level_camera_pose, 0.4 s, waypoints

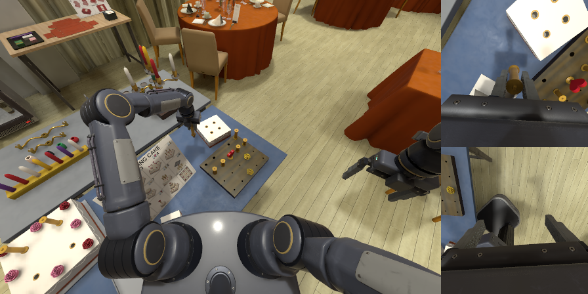R 431 448 166, 0 100 0, 84 0 -55, 110. L -152 659 568, 2 99 13, 99 0 -13, 24. Base. Head -1 56. Camera 829, 0 83 56, 100 0 0
R608612292500600500584500445110 L462665392502599513599500487024 B500500500 E500500

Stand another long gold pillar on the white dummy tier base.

L427657382498599512598500518020
